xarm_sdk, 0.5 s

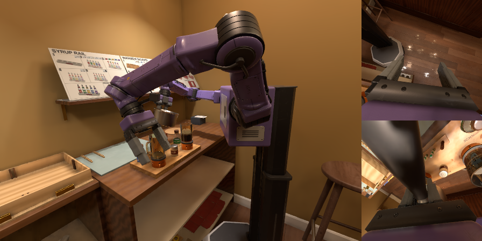R 475 -63 238, 17 35 -92, -85 -43 -31, 29. L 372 403 235, -51 22 -83, 40 91 0, 88. Base. Camera 241 820 428, 13 -96 -23, -99 -12 -4
right.set_servo_cartesian([474.8, -62.5, 238.1, -161.2, 12.9, -59.0])
right.set_gripper_position(259)
left.set_servo_cartesian([372.1, 403.4, 234.8, -179.9, -33.5, 156.2])
left.set_gripper_position(796)
base.move(0.0, 0.0, 0.0)

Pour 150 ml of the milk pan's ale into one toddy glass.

right.set_servo_cartesian([504.5, -13.3, 235.6, -167.8, 13.2, -78.8])
right.set_gripper_position(1)
left.set_servo_cartesian([371.5, 403.4, 235.1, -179.9, -33.5, 156.2])
